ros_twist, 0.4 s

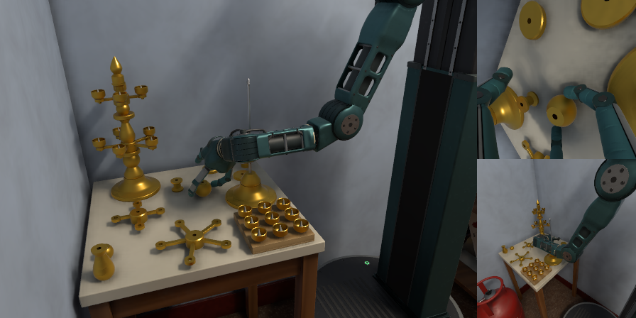R 549 -148 755, 26 -48 -84, -12 85 -52, 94, tips 0 -78 153, 18 10 153, -58 34 152. Base. Camera 717 812 1252, -24 -88 -41, -96 28 -3

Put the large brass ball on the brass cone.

twist: {linear: {x: 0.000, y: 0.000, z: -0.011}, angular: {x: 0.00, y: 0.00, z: 0.00}}
gripper: {position: 0.094}
thumb: {thumb_x: 0.000, thumb_y: 0.000, thumb_z: 0.000}
index: {index_x: 0.000, index_y: 0.000, index_z: 0.000}
middle: {middle_x: 0.000, middle_y: 0.000, middle_z: 0.000}
cmd_vel: {linear: {x: 0.000, y: 0.000}, angular: {z: 0.000}}
